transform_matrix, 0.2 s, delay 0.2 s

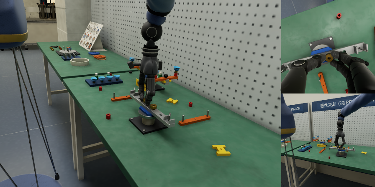R 565 -387 109, 0 -1 -100, 31 95 -1, 12, tips 0 -18 177, 15 18 177, -15 16 178. Base. Camera 152 -1046 446, 46 80 -38, 88 -48 6
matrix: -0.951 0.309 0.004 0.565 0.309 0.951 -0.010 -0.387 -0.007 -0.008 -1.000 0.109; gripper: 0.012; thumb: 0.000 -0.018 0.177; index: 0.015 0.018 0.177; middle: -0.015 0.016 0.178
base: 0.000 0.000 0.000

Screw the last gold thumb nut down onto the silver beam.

matrix: -0.477 0.879 0.004 0.562 0.879 0.477 -0.006 -0.385 -0.007 0.000 -1.000 0.109; gripper: 0.000; thumb: 0.000 0.001 0.168; index: 0.015 0.005 0.172; middle: -0.015 0.001 0.172
